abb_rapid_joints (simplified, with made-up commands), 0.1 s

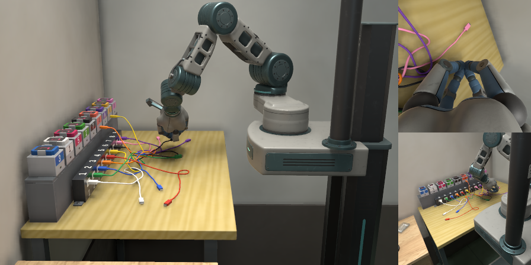R joints 79 -109 44 114 49 33 169, 431 -225 55, 6 -70 -72, -96 -23 14, 2, tips 0 -11 159, 11 0 159, 0 10 160, -11 0 160. Torso joints 594. Base. Camera 267 1257 479, 5 -96 -27, -100 -5 0
MoveAbsJ [79.2,-108.9,43.7,113.9,49.0,32.7,169.0], v10, fine, tool0;
g_MoveTo 1.7;
Set_thumb [0.0,-11.1,159.0];
Set_index [10.9,0.0,159.4];
Set_middle [0.0,9.6,160.0];
Set_ring [-11.2,0.0,160.4];
Set_torso [593.5];
Set_base [0.0,0.0,0.0];

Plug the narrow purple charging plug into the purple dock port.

MoveAbsJ [80.3,-109.4,42.5,113.6,49.9,33.2,167.1], v150, fine, tool0;
g_MoveTo 0.0;
Set_thumb [0.0,17.9,141.0];
Set_index [-27.1,0.0,130.4];
Set_middle [0.0,-29.4,129.0];
Set_ring [28.8,0.0,129.4];
Set_torso [596.3];
